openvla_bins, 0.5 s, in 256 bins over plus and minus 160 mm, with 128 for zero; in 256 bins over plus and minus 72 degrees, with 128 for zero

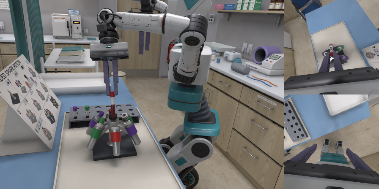R 12 -251 1189, -6 93 37, 26 -34 90, 128. L -102 -9 718, 7 99 -10, -100 7 -5, 14. Base. Camera 486, 6 -93 -37

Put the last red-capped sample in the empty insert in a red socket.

128 128 128 128 128 128 255 130 145 127 125 128 127 1 128 128 128
